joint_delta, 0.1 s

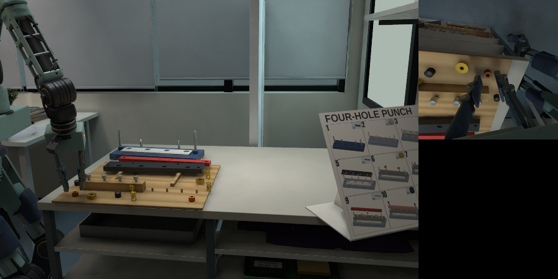R joints 54 43 13 107 1 43 36, 358 -254 52, -4 27 -96, -99 -16 0, 31. Torso joints 391. Base. Camera 684 -1317 439, 6 97 -25, 100 -7 -2

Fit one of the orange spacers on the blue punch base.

R496512498505500482500500 B500500500
